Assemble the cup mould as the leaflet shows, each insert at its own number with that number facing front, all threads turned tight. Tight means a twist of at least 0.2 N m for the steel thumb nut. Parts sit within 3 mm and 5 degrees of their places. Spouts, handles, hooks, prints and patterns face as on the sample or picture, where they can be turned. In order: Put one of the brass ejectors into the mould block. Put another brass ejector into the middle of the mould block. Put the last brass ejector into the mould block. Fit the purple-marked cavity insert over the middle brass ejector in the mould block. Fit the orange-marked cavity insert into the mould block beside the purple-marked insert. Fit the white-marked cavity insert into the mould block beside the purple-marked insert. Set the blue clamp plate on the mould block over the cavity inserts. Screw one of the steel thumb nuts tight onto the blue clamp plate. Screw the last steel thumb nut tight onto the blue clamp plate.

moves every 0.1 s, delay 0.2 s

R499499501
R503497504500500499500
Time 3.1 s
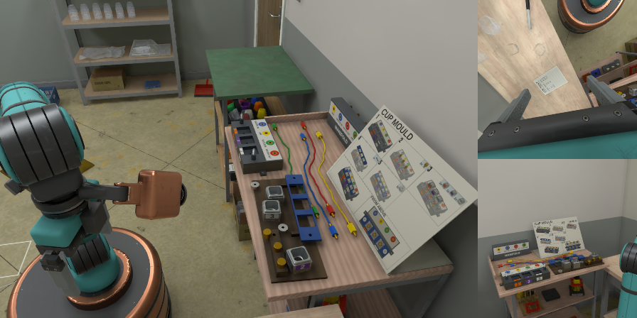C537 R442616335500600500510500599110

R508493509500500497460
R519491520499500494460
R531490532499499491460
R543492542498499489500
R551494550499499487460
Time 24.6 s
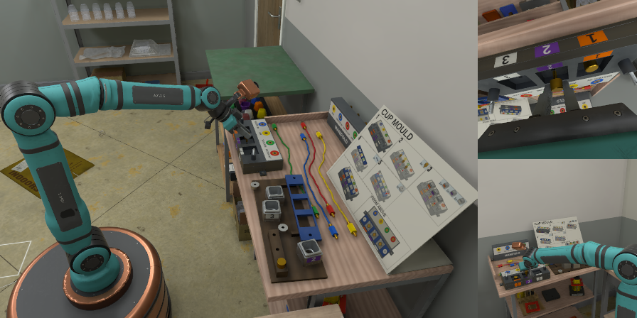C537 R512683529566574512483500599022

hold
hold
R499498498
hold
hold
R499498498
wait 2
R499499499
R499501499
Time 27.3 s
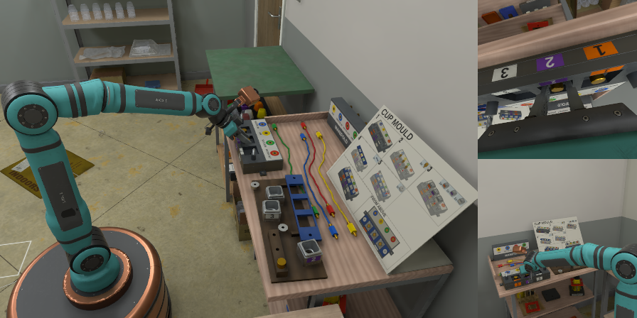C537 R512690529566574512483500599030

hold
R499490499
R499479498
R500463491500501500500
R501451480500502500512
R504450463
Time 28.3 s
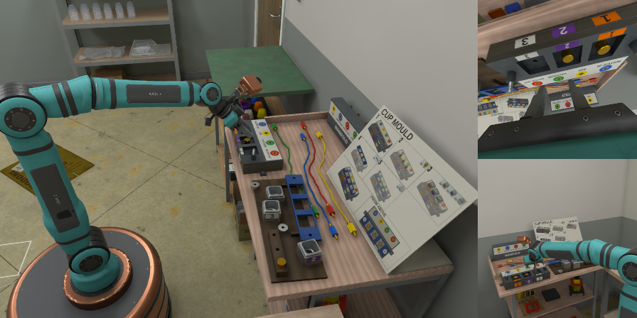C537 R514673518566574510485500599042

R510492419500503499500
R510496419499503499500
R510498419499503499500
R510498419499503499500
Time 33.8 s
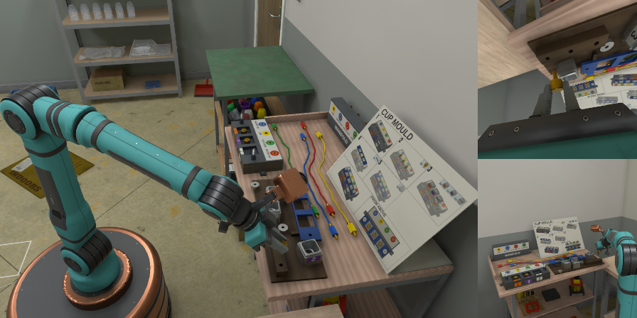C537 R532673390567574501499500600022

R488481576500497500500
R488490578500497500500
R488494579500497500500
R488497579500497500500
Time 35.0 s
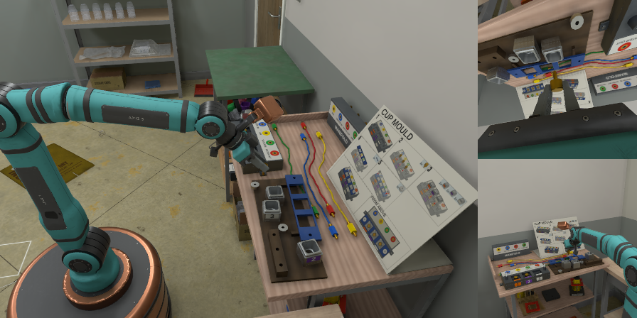C537 R523661455567574505491501600022

R488500579501496500500
R488504578
R488510577501496500500
R489520574
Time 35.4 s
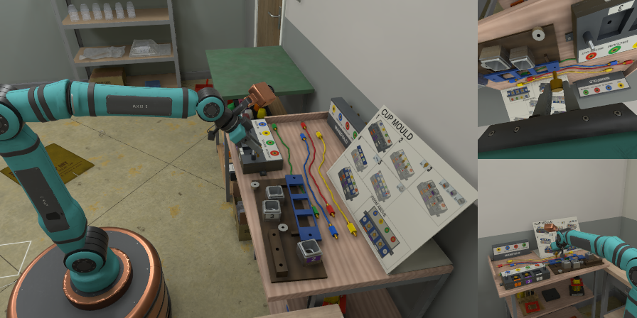C537 R520662479567574507489500599022

R489530569500497500500
R491542555500497500500
R493549540
R495547524
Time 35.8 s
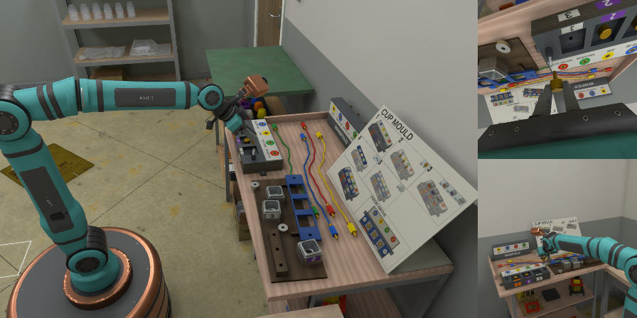C537 R516666501566574509486500599022

R497538512
R498523504
R498512500
R499504499
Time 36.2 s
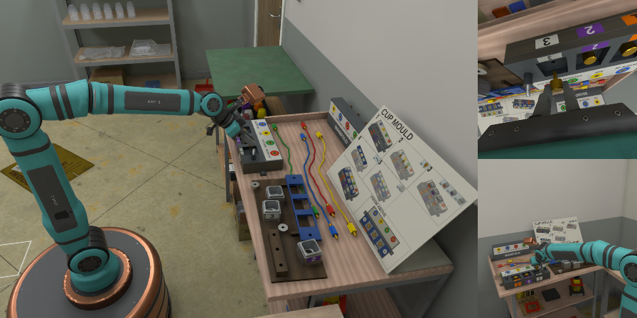C537 R515680511566574511484500599022

hold
hold
hold
hold
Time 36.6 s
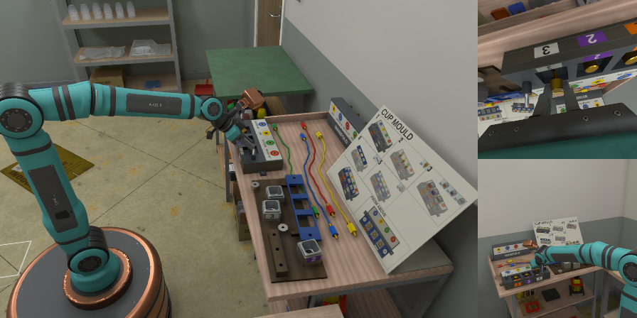C537 R515684512566574511484500599022

hold
R499498498
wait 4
R499500499
R499502498
R499504498
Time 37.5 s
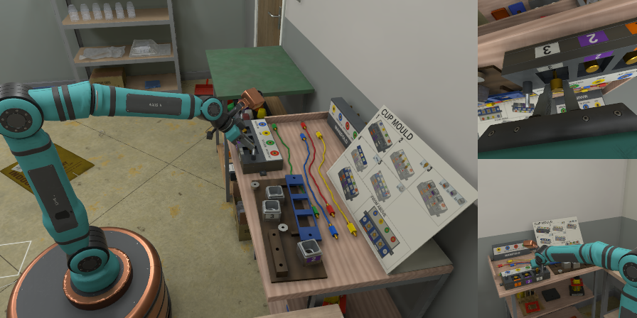C537 R515683511566574511484500599022

R499505498
R499506499
R499506499
R499506499
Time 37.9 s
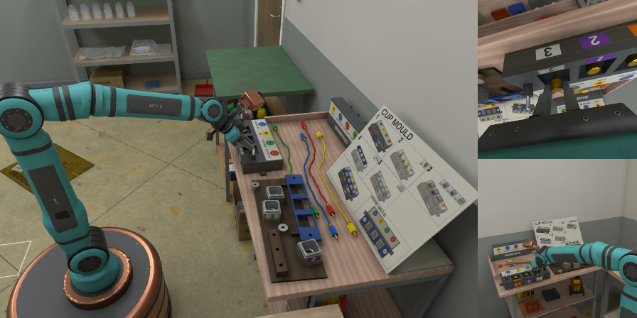C537 R515685511566574511484500599022

R499506499
R499506499
R499506500
R499506500
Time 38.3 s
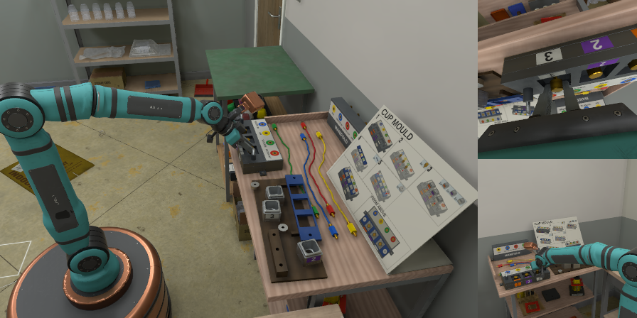C537 R515687511566574511484500599022

R499505500
R499504499
R498502499
R499501499500500500510
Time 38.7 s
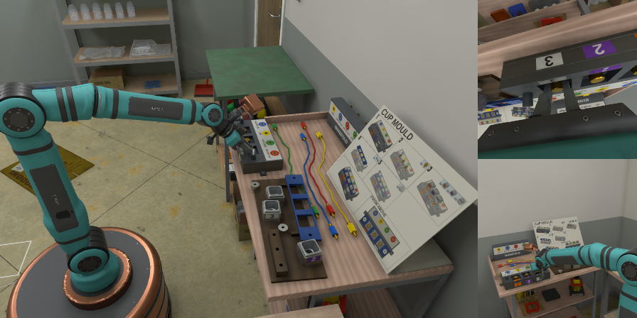C537 R515689511566574511484500599022

R499500499500500500508
hold
hold
hold
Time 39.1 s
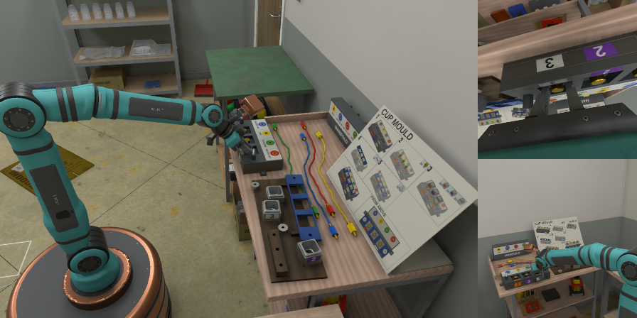C537 R515690511566574511484500599030

hold
R498490500
R499479499
R499460498
R501445495500499499500
R503434488
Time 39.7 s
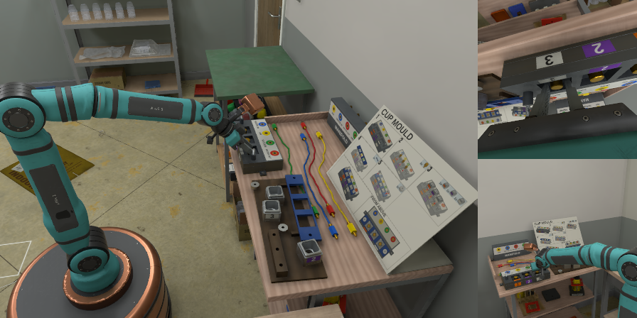C537 R515688511566574511484500599030

R506429479501498499540
R510432466501499500540
R514438454501499500540
R518451443500499500500
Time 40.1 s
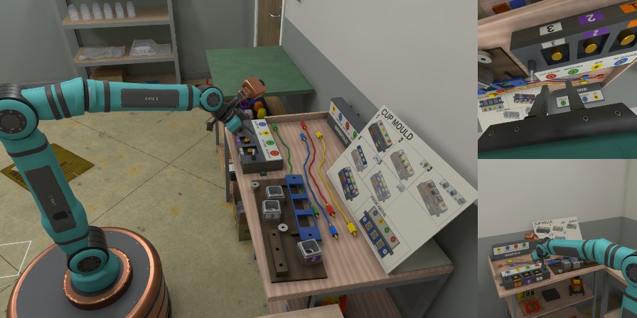C537 R516669508566574512482500598043

R520464435500498499500
R522477429
R523486425
R524493423500499499500
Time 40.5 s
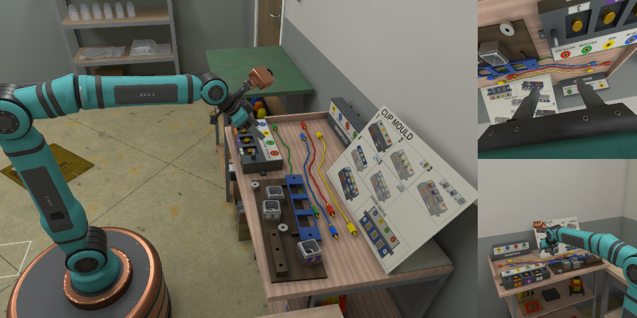C537 R522655491566574513481500598072

R525496423
R525498423499499499500
R525498423499499499500
R524499423
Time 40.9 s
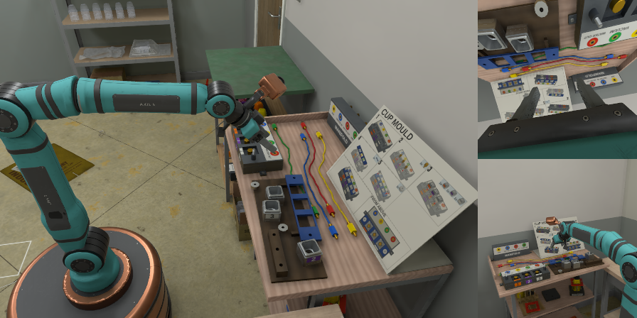C537 R529653469566574514479499598072

R524498423500499500500
R524499423500499500500
R524499423500498500500
R524500423
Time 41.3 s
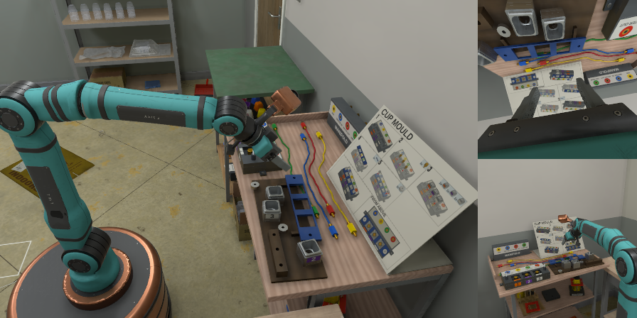C537 R537653447566573515478500598072

R524503423
R524509424499499499500
R523517427
R521530433500499499500
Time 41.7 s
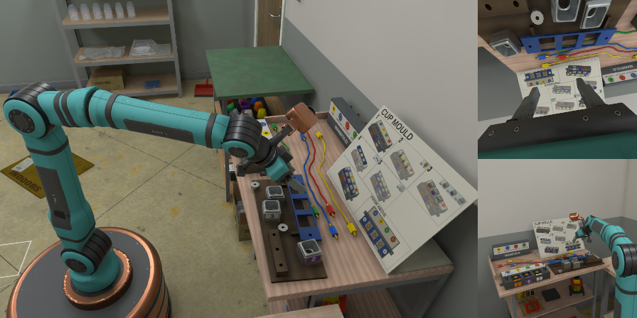C537 R544653424566573517476499597072

R519541440500499499500
R514552453500499499500
R510557466
R505552480
